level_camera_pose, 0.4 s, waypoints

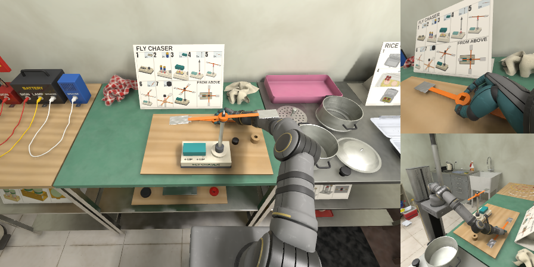R 74 681 648, -81 59 -7, -6 4 100, 15, tips 15 21 103, 14 59 105, 5 37 53. Base. Head 1 50. Camera 702, 0 77 64, 100 0 0
R518670412419559493494504600015t500500500i500500500m500500500 B500500500 E500500

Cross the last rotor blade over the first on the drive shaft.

R530659407421560486482500598001t499511497i500487497
